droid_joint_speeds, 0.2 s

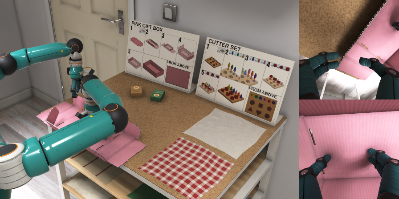R joints 119 47 -82 90 96 -84 -21, 541 -51 18, 1 1 -100, 0 100 1, 93, tips 0 -55 145, 12 53 146, -12 57 146. L joints 116 48 -68 56 -83 101 -111, 634 168 69, -12 -8 -99, -82 -55 15, 44, tips 0 31 130, 12 -30 130, -12 -30 130. Torso joints 344. Base. Camera -197 -973 897, 65 55 -53, 64 -76 0

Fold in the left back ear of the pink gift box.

[0.00, 0.00, 0.00, 0.00, 0.00, 0.00, 0.00, 0.38, 0.000, 0.000, 0.000, 0.000, 0.000, 0.000, 0.000, 0.000, 0.000, -0.13, 0.01, -0.01, 0.10, -0.04, -0.12, -0.06, 0.66, 0.000, 0.000, 0.000, 0.000, 0.000, 0.000, 0.000, 0.000, 0.000, 0.000, 0.000, 0.000, 0.00]
